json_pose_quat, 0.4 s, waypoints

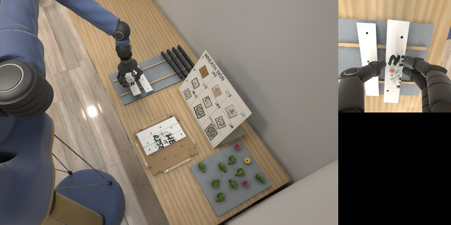R 544 -456 54, -1 1 -100, -36 93 1, 40, tips 0 -32 176, 15 31 177, -15 30 177. Base. Camera -342 -615 1187, 50 -3 -87, -9 -100 -2
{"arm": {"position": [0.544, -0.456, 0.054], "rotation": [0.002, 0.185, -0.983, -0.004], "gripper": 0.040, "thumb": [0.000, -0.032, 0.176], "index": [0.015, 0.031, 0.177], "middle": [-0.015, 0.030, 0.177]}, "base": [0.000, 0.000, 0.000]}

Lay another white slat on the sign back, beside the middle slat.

{"arm": {"position": [0.426, -0.501, 0.065], "rotation": [0.006, -0.036, -0.999, -0.008], "gripper": 0.025, "thumb": [0.000, -0.018, 0.172], "index": [0.015, 0.020, 0.175], "middle": [-0.015, 0.019, 0.175]}}
